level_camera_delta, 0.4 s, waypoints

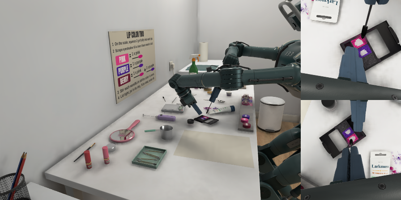R 298 356 1001, -43 89 -13, -27 1 96, 2. L 234 423 1006, 57 82 -1, -1 0 -100, 0. Base. Camera 458, -2 32 95, 100 5 0

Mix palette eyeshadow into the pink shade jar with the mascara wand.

R495507500500500500498 L500508500500500500500 B500500500
